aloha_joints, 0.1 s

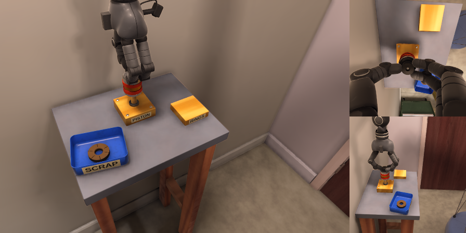R joints 117 15 -119 88 -70 28 -3, 837 -17 128, -1 0 -100, -96 28 1, 19, tips 0 -24 158, 15 19 160, -15 17 160. Torso joints 599. Camera 428 280 476, 47 -54 -70, -72 -69 5
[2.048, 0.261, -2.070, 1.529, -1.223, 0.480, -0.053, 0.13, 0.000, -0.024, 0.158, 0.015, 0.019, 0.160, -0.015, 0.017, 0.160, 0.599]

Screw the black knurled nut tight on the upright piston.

[2.012, 0.277, -2.007, 1.524, -1.285, 0.434, 0.355, 0.03, 0.000, -0.015, 0.154, 0.015, 0.011, 0.157, -0.015, 0.010, 0.157, 0.599]
